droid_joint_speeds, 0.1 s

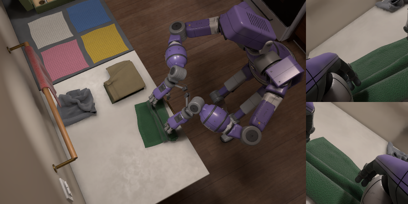R joints 100 34 -74 103 41 -80 67, 583 -75 883, 0 3 -100, 100 0 0, 70, tips 15 4 124, 21 89 125, 4 90 125, -13 89 122. L joints 98 34 -71 101 41 -81 63, 592 82 883, 0 -3 -100, -100 0 0, 40, tips 15 -19 124, 21 -74 125, 4 -74 125, -12 -75 121. Torso joints 375. Base. Camera 960 571 2415, -20 -39 -90, -89 46 0

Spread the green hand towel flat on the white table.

[0.02, -0.09, 0.02, -0.22, 0.00, 0.02, -0.04, 0.41, 0.000, 0.060, 0.000, 0.000, -0.060, 0.000, 0.000, -0.060, 0.000, 0.000, -0.060, 0.000, -0.02, -0.02, 0.02, -0.13, -0.07, 0.21, -0.12, 0.58, 0.000, 0.000, 0.000, 0.000, 0.000, 0.000, 0.000, 0.000, 0.000, 0.000, 0.000, 0.000, 0.000, 0.000, 0.000, 0.00]
